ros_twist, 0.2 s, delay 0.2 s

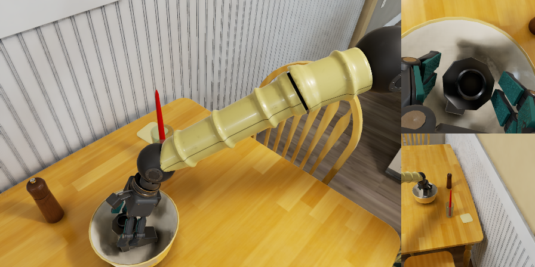R 1094 -47 109, 43 15 -89, 34 -94 1, 86. Camera 897 353 827, 0 -72 -70, -100 0 0

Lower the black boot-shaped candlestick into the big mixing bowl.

twist: {linear: {x: -0.080, y: -0.027, z: 0.181}, angular: {x: 0.00, y: 0.00, z: 0.00}}
gripper: {position: 0.086}
